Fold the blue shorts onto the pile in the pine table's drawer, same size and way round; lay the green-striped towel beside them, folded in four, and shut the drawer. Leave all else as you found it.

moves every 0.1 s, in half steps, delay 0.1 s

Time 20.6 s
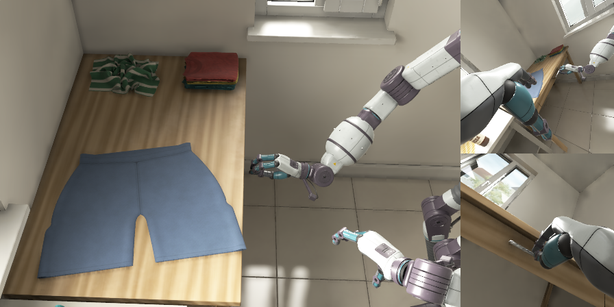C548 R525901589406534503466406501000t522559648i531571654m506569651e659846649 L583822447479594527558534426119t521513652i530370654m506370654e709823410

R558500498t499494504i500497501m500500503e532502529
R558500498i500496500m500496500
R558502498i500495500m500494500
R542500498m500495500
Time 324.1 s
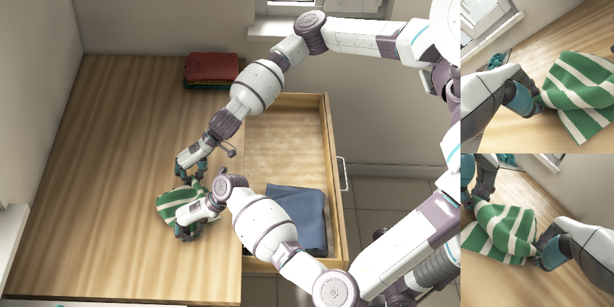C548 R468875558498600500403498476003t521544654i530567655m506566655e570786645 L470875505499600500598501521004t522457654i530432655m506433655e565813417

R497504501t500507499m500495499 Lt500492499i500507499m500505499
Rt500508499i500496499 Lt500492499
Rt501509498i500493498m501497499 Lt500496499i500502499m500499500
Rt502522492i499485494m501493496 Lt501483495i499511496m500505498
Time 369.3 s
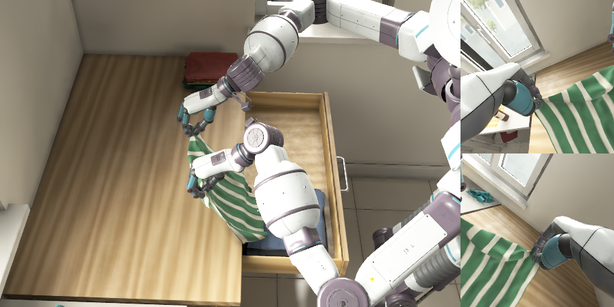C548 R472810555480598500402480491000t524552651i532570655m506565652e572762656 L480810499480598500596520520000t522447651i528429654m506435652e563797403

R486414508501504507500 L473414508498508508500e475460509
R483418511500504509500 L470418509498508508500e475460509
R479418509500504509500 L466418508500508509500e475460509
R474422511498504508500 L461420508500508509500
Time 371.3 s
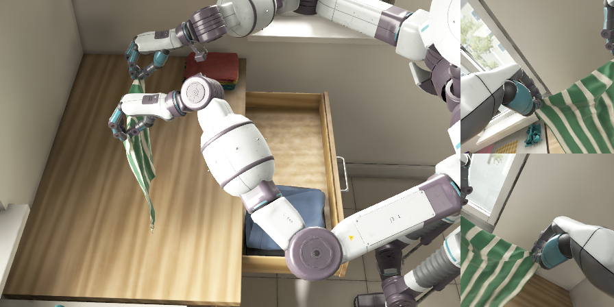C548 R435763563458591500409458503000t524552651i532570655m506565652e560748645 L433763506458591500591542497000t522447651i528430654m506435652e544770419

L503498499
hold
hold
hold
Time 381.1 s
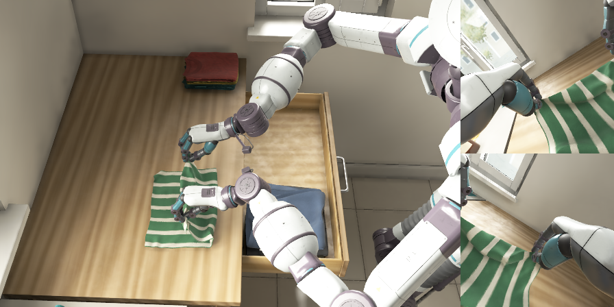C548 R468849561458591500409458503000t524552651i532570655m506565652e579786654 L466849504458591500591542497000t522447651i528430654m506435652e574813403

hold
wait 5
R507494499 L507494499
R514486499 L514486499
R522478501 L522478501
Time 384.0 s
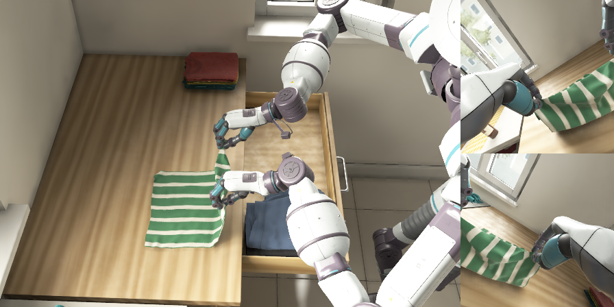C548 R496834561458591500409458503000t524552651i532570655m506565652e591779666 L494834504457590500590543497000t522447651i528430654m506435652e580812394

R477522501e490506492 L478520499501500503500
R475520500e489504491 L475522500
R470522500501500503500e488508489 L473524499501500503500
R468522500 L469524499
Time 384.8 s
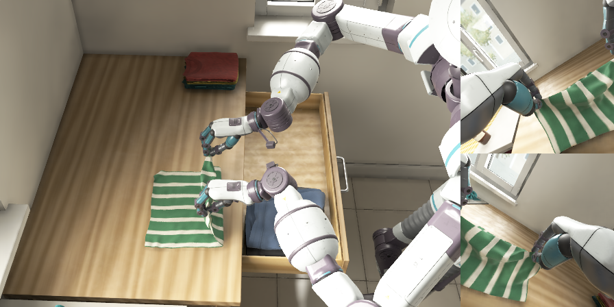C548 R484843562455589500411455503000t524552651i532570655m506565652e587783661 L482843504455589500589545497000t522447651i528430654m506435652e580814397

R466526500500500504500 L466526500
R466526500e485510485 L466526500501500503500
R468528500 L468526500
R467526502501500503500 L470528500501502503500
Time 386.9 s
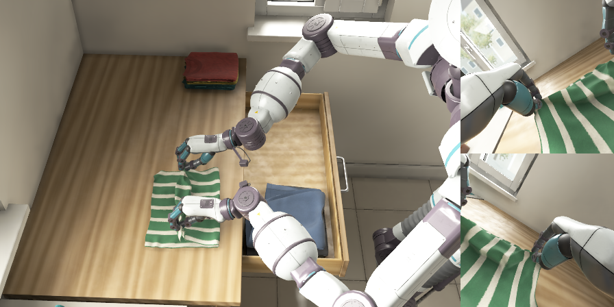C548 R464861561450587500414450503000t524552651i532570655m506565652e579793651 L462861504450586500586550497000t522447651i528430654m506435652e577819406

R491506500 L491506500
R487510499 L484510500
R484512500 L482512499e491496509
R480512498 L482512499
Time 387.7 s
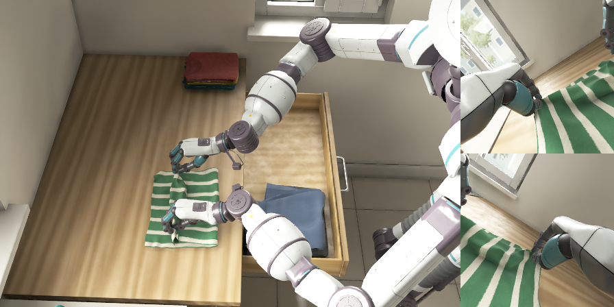C548 R458865562450587500413450503000t524552651i532570655m506565652e577795647 L456865504450586500586550497000t522447651i528430654m506435652e575819408

R488508500 L488510500
R496508500 L496508500
R501508498 L500508500
R504510500 L503508499
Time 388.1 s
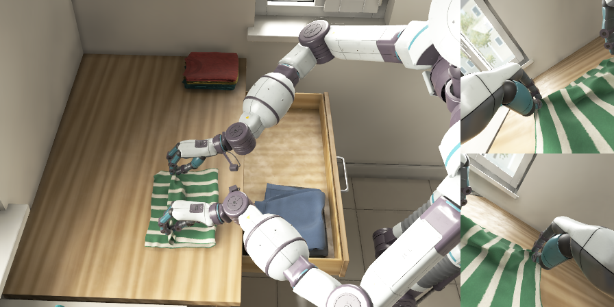C548 R456866561450587500413450503000t524552651i532570655m506565652e576796646 L454866504450586500586550497000t522447651i528430654m506435652e575819410

R506510501 L505510498
R508512502e502500501 L507510499
R509512500 L509512500
R510510499 L509510500
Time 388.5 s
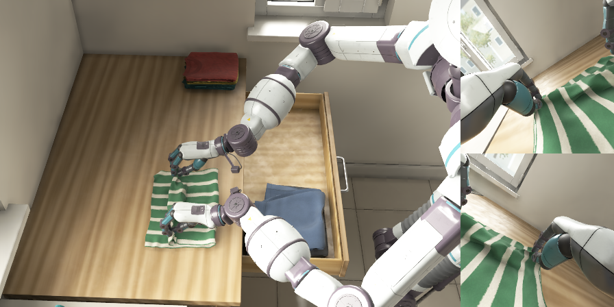C548 R457869561450586500414450503000t524552651i532570655m506565652e577797646 L455868504450586500586550497000t522447651i528430654m506435652e576820410

R514512499 L510510499
R513510501 L512508500
R513508501 L513508501e502500496
R514506499 L513508501
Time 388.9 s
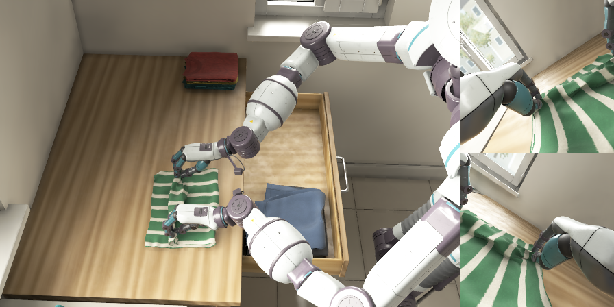C548 R460871562450586500414450503000t524552651i532570655m506565652e578798646 L457870504450586500586550497000t522447651i528430654m506435652e577822410

R514508499 L512506500
R512506500 L513506501
R512506500 L512504502
R511504501 L509502500
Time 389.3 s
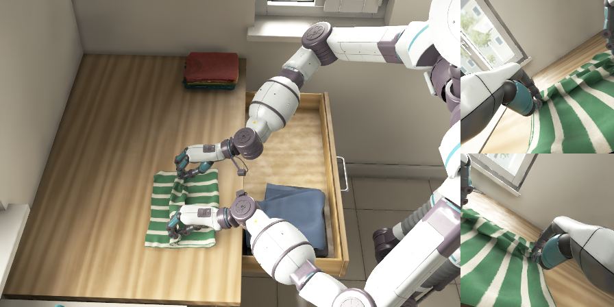C548 R462872561450586500414450503000t524552651i532570655m506565652e580799647 L460872504450586500586550497000t522447651i528430654m506435652e578822409

R509504500 L507502499
hold
hold
hold
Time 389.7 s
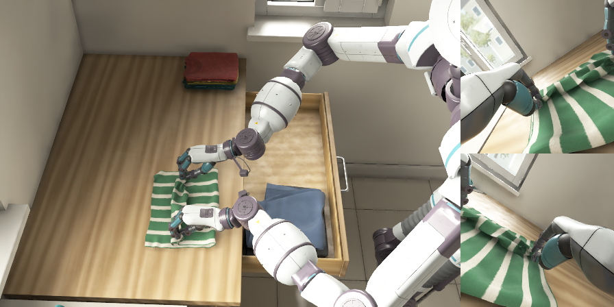C548 R464872561450587500414450503000t524552651i532570655m506565652e581799647 L461872504450586500586550497000t522447651i528430654m506435652e579822408

R502500501 L502502501
R504500500 L506502501
R507502499 L509502500
R509502500 L512502500
R509504500 L512502500
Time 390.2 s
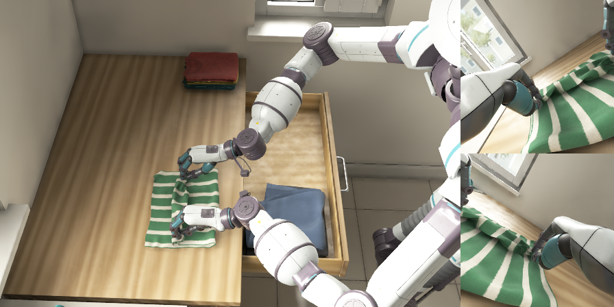C548 R465873561450587500414450503000t524552651i532570655m506565652e581799648 L462872504450586500586550497000t522447651i528430654m506435652e579823408

R509504500 L513504501
R509504500e501496503 L512504500
R511504501 L512504500
R509502500 L510502499
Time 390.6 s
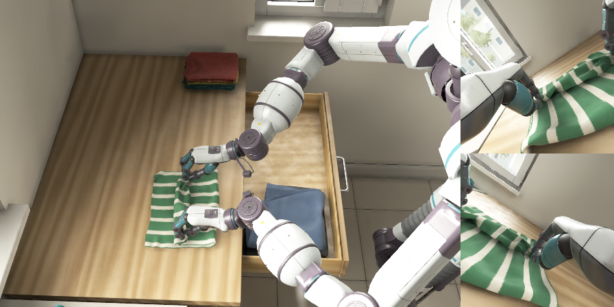C548 R467873561450586500414450503000t524552651i532570655m506565652e582800648 L465873504450586500586550497000t522447651i528430654m506435652e581823407

R507504499 L507502499
L504502500
hold
hold
hold
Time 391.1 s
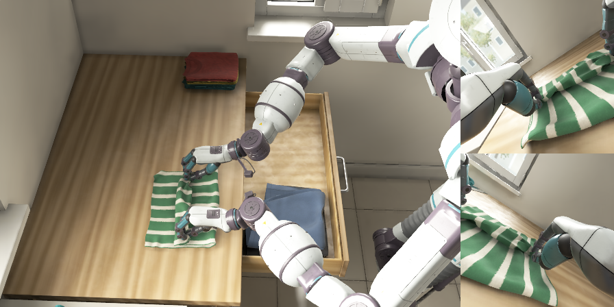C548 R468874562450586500414450503000t524552651i532570655m506565652e582799649 L466873504450586500586550497000t522447651i528430654m506435652e582824407

R496500500 L496500500
R491500500 L489500499
R487500499 L484500500e488494505
R484500500 L481500501e485492506
R481500501 L481500501
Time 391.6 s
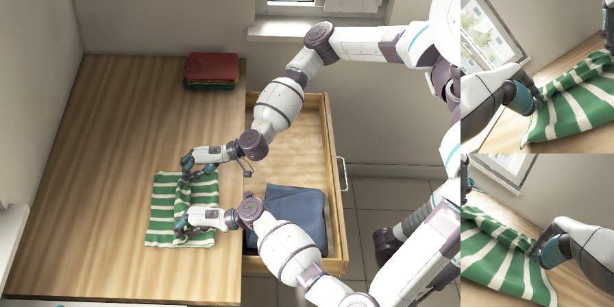C548 R466874561450587500414450503000t524552651i532570655m506565652e582800648 L465873504450586500586550497000t522447651i528430654m506435652e581823407

R478500502 L481502501
R478500502 L479500500
R477500501 L478500499
R478498499 L477500501
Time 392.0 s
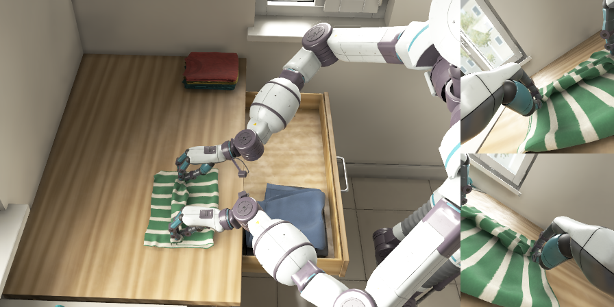C548 R462874562450587500413450503000t524552651i532570655m506565652e580800647 L461873504450586500586550497000t522447651i528430654m506435652e579823409

R478500499e487494491 L478500502
R480500503 L481500501
R481500501 L482500499
R487502499 L487502499
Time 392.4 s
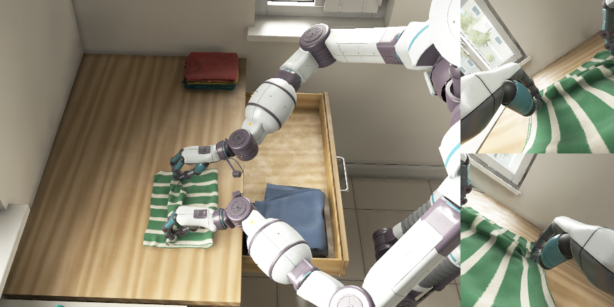C548 R458874562450586500414450503000t524552651i532570655m506565652e577799645 L456873504450586500586550497000t522447651i528430654m506435652e577822411

R488500500 L488502500
R493500501 L493500501
hold
hold
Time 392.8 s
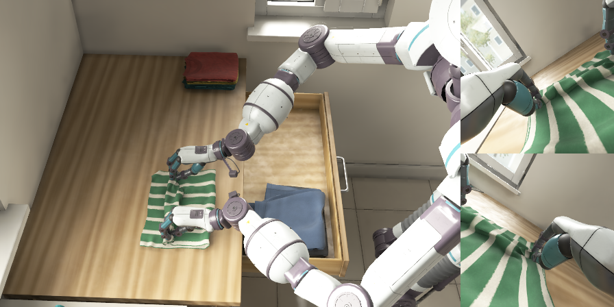C548 R455874562450587500413450503000t524552651i532570655m506565652e577799643 L454874504450586500586550497000t522447651i528430654m506435652e576822412

hold
L500500500
hold
R496498500 L496498500
R493496501 L493496501
R488494500 L488494500
R486494501 L486494501
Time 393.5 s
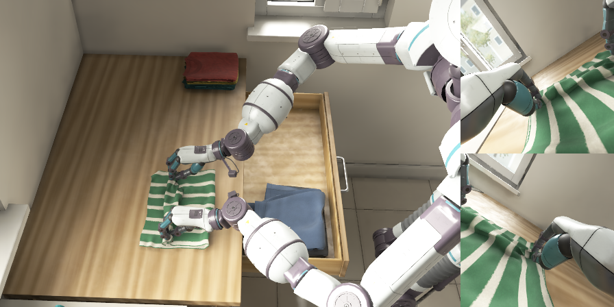C548 R455873562450587500414450503000t524552651i532570655m506565652e576799643 L453873504450586500586550497000t522447651i528430654m506435652e575822413

R482494499 L482494499e485490506
R481496501 L481496501
R481498501 L479498500
R481498501 L481500501
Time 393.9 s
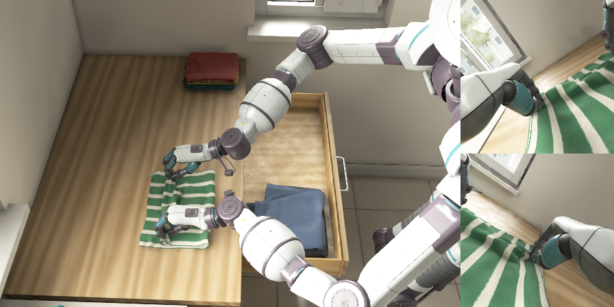C548 R451872562450587500414450503000t524552651i532570655m506565652e575799642 L450872504450586500586550497000t522447651i528430654m506435652e573820414

R482498499 L482498499
R484500500e489494491 L486498501
R487502499 L487500499
R488500500 L488500500
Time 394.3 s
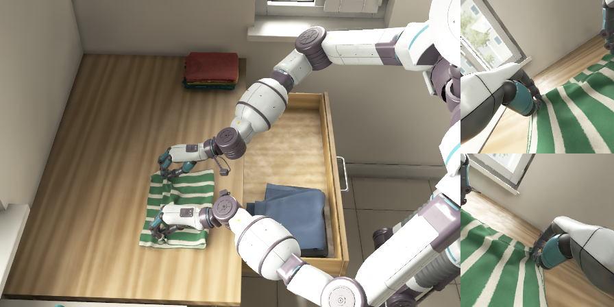C548 R448872562450587500413450503000t524552651i532570655m506565652e573799640 L446872504450586500586550496000t522447651i528430654m506435652e572820416

hold
hold
L500500500
hold
hold
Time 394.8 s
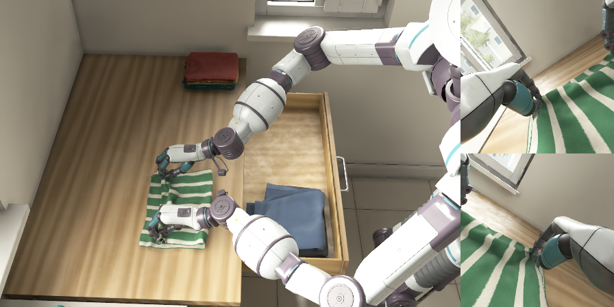C548 R446872562450587500414450503000t524552651i532570655m506565652e572798640 L445872504450586500586550497000t522447651i528430654m506435652e571820416

R497500501t501524490i497480492m501495498 L497500501t503477490i501519492m500504498
R495498502t499512496i498488496m501500500 L496498500t501489496i501511496m500499500
R493496501t498495501i499500499m500507502 L493496501t500505501i501500500m500493502
R493496501t498493501i500500499m500505502 L491496500t499508502i500499501m500494503
R493496501t498489502i500503500m500508502 L493496501t499513502i500495500m500491502
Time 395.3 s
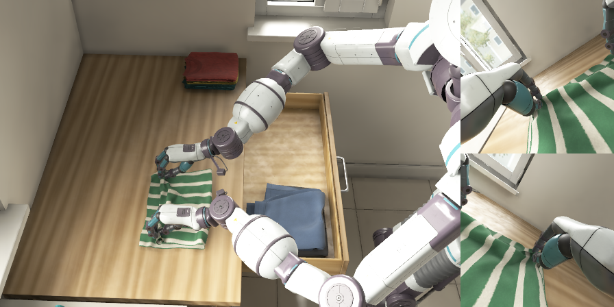C548 R446872562450587500414450503000t523552652i530571655m506567653e572798639 L444871504450586500586550496000t522448651i530430654m506433652e571819417

R493496501t499493501i500502501m500503501 L494496499t499507501i500497500m500497501
R493496501t500494500i500505500m500505500 L496496500t500506500i500496500m500496500
R493496501t500499500i500501500m500501500 L494496499t500501500i500499500m500499500
R493496501t500497500i500504500m500503500 L493496501t500504500i500496500m500496500
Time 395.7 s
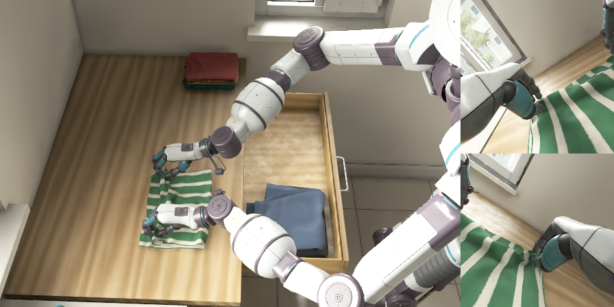C548 R444871562450587500414450503012t521542653i530573655m506574655e571798639 L443871504450586500586550497013t521459653i530426654m506426655e570819417

R496494500t500499500i500502500 L493494501t500501500i500498500m500498500
R498490499499500497500t500496500i500505500m500505500 L497490501499498497500t500504500i500495500m500496500
R500482500500500496500t500493500i500507500m500507500 L500482500500498496500t500507500i500493500m500493500e488484493
R504472500498500495500t500490500i500510500m500509500 L504470500501500494500t500510500i500491500m500491500
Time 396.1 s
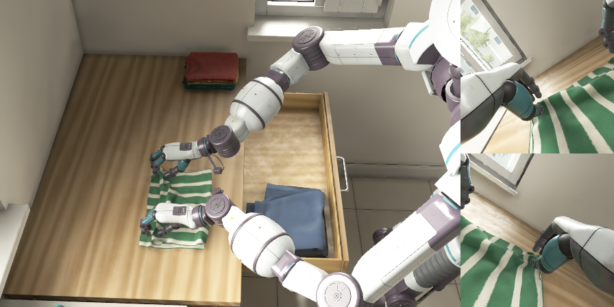C548 R443870562450587500413450503018t521539653i530577655m506577655e571797639 L442870504450587500587550497019t521462653i530422654m506422655e569818418

R509468500499500493500t500489500i500510500m500510500 L507466499499500493500t500511500i500490500m500489500
R514464499499500493500t501489500i500510500m500510500e497466519 L516466500499500493500t500510500i500490500m500491500
R522466498500500491500 L521466503499500493500m500494500
R527470501500500491500t500496500 L526470498500500491500i500497500
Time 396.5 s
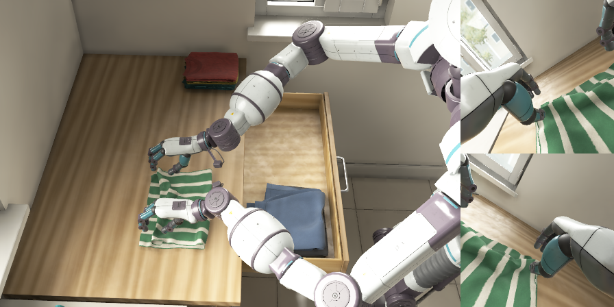C548 R445864562454589500411454503043t521527653i530590655m506590655e570792641 L443863505454589500589546497044t521474653i530410654m506409655e567814415

R530474500500500491500 L528474499500500491500
R530478500499500493500 L530478500500500491500
R530482499499500493500 L531484501499500493500
R527488501499500493500 L527486501499500493500e500488484
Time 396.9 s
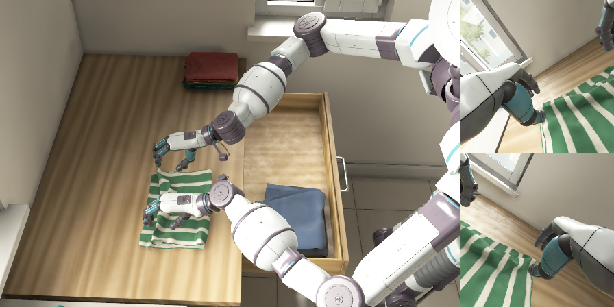C548 R451859562459591500409459503050t521523653i530593655m506593655e571788645 L449858505459591500591541497050t521477653i530407654m506407655e567812411

R521492500501500494500 L523492499e501488487
R512496500 L512494500e499492493
R504498500 L504500500499500497500e501498498
hold
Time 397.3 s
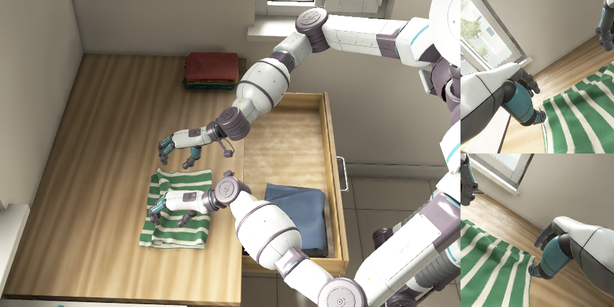C548 R455856562462593500408462503050t521523653i530593655m506593655e572785648 L454856504462592500592538497050t521477653i530407654m506407655e568810409

hold
hold
hold
R508500498499500497500 L506500501501500498500
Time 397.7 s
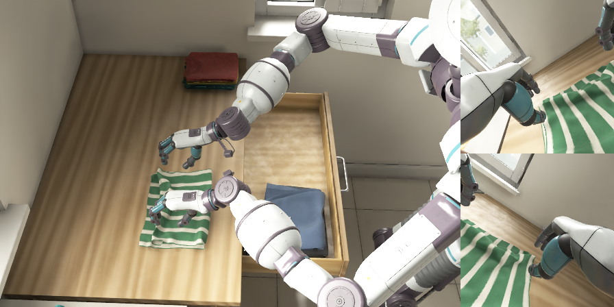C548 R455857562462593500407462503050t521523653i530593655m506593655e572785648 L454856505463593500593537497050t521477653i530407654m506407655e568810409

R517500498499500493500 L513500501501500494500
R524498497500500491500 L521500503500502491500
R528498499500502488500e500484509 L526500503500502488500
R531502497500502488500e500482509 L529502502500500488500
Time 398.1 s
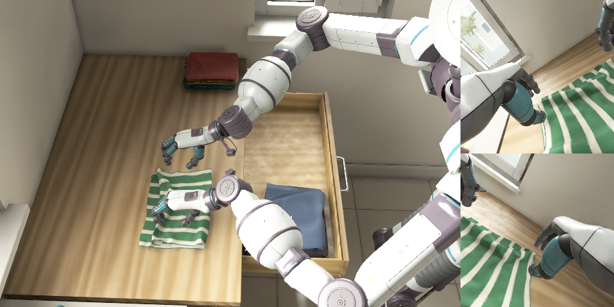C548 R459857562466594500406466503050t521523653i530593655m506593655e573784649 L457856505466594500594533496050t521477653i530407654m506407655e568810408

R534502496501500487500 L530502503501500487500
R539504496500500484500 L532504504499500486500
R539504496500500484500 L533506502500502484500
R540506497500502484500 L533508502500502484500e499492493
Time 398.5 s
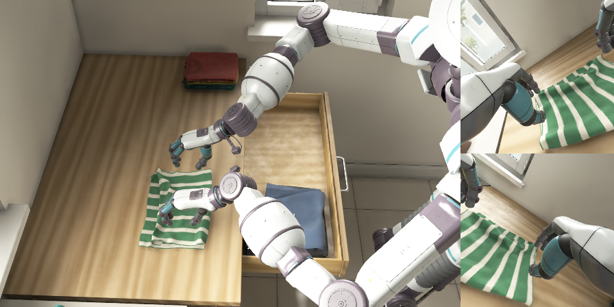C548 R467857561476597500403476504050t521523653i530593655m506593655e573781651 L464857506475597500597525496050t521477653i530407654m506407655e568809407

R539508496500502484500 L533508502500500484500e498492495
R536510497499502486500 L530512503499500486500e497494496
R533516498501500487500 L530516503501502487500
R530516499501500487500 L526516503501502487500
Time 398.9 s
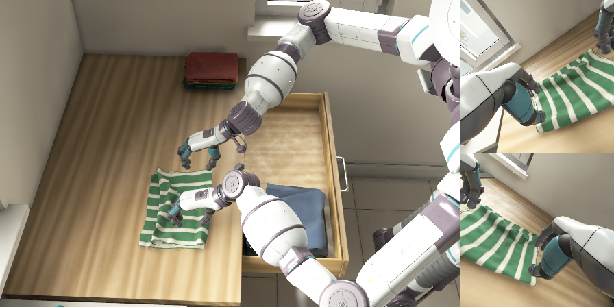C548 R475859561485599500401485505050t521523653i530593655m506593655e574780652 L471860506485599500599515496050t521477653i530407654m506407655e568808406

R526516498501500487500 L521516503501500487500
R521516500500500488500 L515516502500500488500
R514518499500500491500 L513516501
R507510499 L507508499500500496500
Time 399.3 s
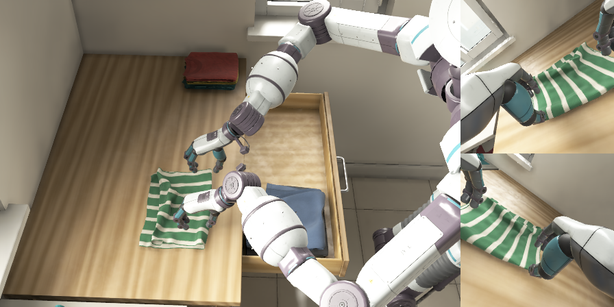C548 R480863560494600500400494505050t521523653i530593655m506593655e574780652 L475863506493600500600507495050t521477653i530407654m506407655e568809406

hold
hold
R500500500
hold
R500504500 L500504500
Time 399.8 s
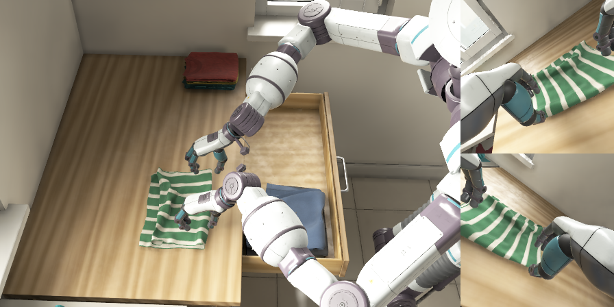C548 R481863560495600500400495505050t521523653i530593655m506593655e574781652 L476863506495600501600505495050t521477653i530407654m506407655e568809406

R500508500 L502508501
R500514500e497500496 L502514501
R498518499 L503518499
R497522501 L503522499498500499500
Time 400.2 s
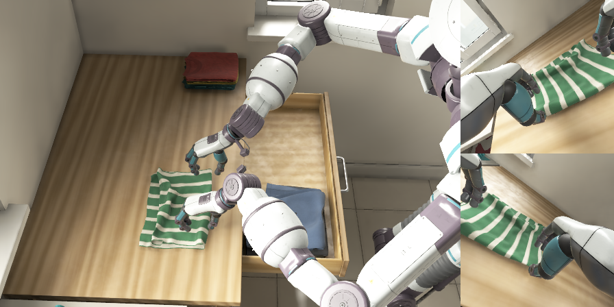C548 R481865560495600501400495505050t521523653i530593655m506593655e574781652 L476865507495600501600505495050t521477653i530407654m506407655e569810406

R498526499499500497500 L504526500
R497524501 L504524500
R497524501 L504524500501500498500
R499526502 L504524500
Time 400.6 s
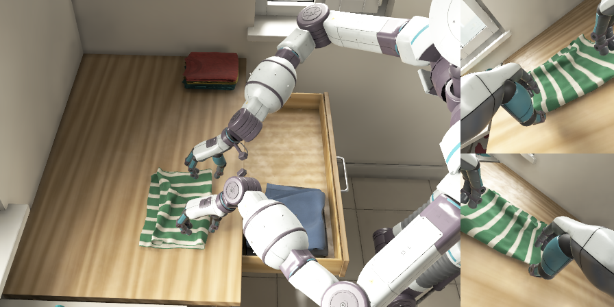C548 R480870560496600500400496505050t521523653i530593655m506593655e574783650 L477870506495600500600505495050t521477653i530407654m506407655e570811407

R500524500 L503522499e502504501
R498520499 L503520499
R498518499 L503516499
R498512499t500503500i500499500m500499500 L502510501t500498500
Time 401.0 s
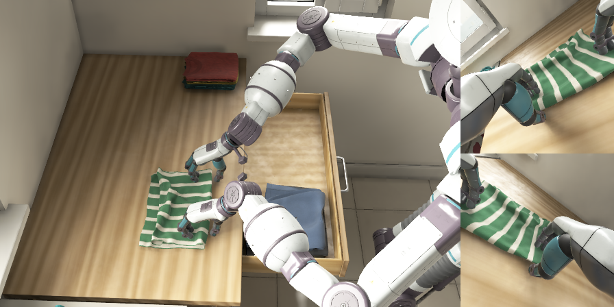C548 R480875560496600500400496505050t521523653i530593655m506593655e574785649 L478874506496600500600504495050t521477653i530407654m506407655e570813407

R497508501t501507499i500497499m500498499 L498508499t501494500i500503500m500502500
Rt501515498i500492499m500496499e495496497 Lt501487498i500508499m500504499
Rt502525495i500486497m500493498 L496506500t502476495i500514497m500508498
R495506502t502523495i500487498m500493499 Lt502476495i500514497m500508498
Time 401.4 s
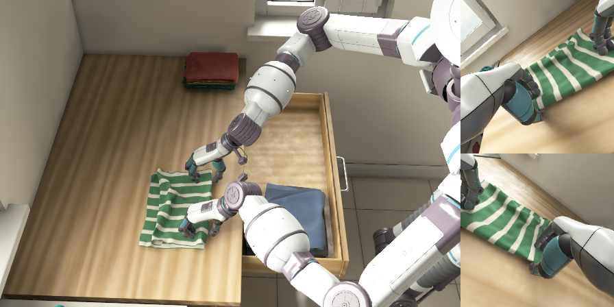C548 R480875560496600500400496505037t521531652i530587654m506590654e573785649 L478875506496600500600504495038t522470652i530413654m506410654e571813408

Rt502518495i500488497m500492498 L495504502t502478494i499514497m500509498
R497500501t501513496i500490498m500492499 L497500501t502484495i499512497m500509498
Rt500505499i500495499 Lt500493498i500506499m500507499
R497500501t500501501m500496500 L498498499t500499501i500503500m500504500
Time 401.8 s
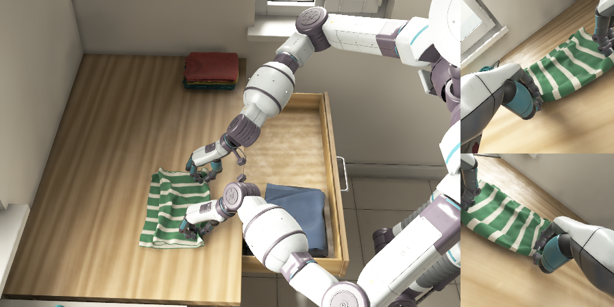C548 R479876560496600500400496505003t523553647i530573651m506580652e573785649 L477876507496600500600504495002t524446647i529427651m506421651e571813408

R496500500t499497502i500500501m500498501 L496500500t499504503i500501501m500501502
Rt499497502 Lt499505503i500500501
R497500501t499495503i500501502 L497500501t499506502i500499501
Rt500497502i500500501m500499501 Lt499504502
